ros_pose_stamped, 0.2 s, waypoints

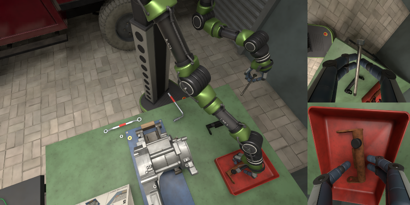R 721 -288 830, 8 -3 -100, -94 34 -9, 38, tips 0 -28 145, 12 27 146, -12 27 147. L 513 129 951, 14 0 -99, 99 1 14, 4, tips 0 10 143, 12 -11 145, -12 -11 145. Base. Camera 438 -588 1682, -32 30 -90, 75 66 -5
right_pose: {position: {x: 0.7210, y: -0.2878, z: 0.8303}, orientation: {x: -0.575, y: 0.817, z: -0.038, w: 0.024}}
right_gripper: {position: 0.0377}
right_thumb: {thumb_x: 0.0000, thumb_y: -0.0278, thumb_z: 0.1453}
right_index: {index_x: 0.0115, index_y: 0.0271, index_z: 0.1462}
right_middle: {middle_x: -0.0115, middle_y: 0.0270, middle_z: 0.1465}
left_pose: {position: {x: 0.5127, y: 0.1291, z: 0.9512}, orientation: {x: 0.702, y: 0.708, z: 0.050, w: 0.049}}
left_gripper: {position: 0.0035}
left_thumb: {thumb_x: 0.0000, thumb_y: 0.0100, thumb_z: 0.1432}
left_index: {index_x: 0.0115, index_y: -0.0106, index_z: 0.1447}
left_middle: {middle_x: -0.0115, middle_y: -0.0106, middle_z: 0.1449}
base: {forward: 0.0000, left: 0.0000, turn_left: 0.000}

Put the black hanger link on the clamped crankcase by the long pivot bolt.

right_pose: {position: {x: 0.7060, y: -0.2759, z: 0.8572}, orientation: {x: -0.568, y: 0.822, z: -0.037, w: 0.022}}
right_gripper: {position: 0.0418}
right_thumb: {thumb_x: 0.0000, thumb_y: -0.0303, thumb_z: 0.1453}
right_index: {index_x: 0.0115, index_y: 0.0280, index_z: 0.1462}
right_middle: {middle_x: -0.0115, middle_y: 0.0289, middle_z: 0.1465}
left_pose: {position: {x: 0.5123, y: 0.1289, z: 0.9517}, orientation: {x: 0.702, y: 0.708, z: 0.050, w: 0.049}}
left_gripper: {position: 0.0000}
left_thumb: {thumb_x: 0.0000, thumb_y: -0.0098, thumb_z: 0.1324}
left_index: {index_x: 0.0115, index_y: 0.0075, index_z: 0.1357}
left_middle: {middle_x: -0.0115, middle_y: 0.0080, middle_z: 0.1356}
base: {forward: 0.0001, left: 0.0001, turn_left: 0.000}
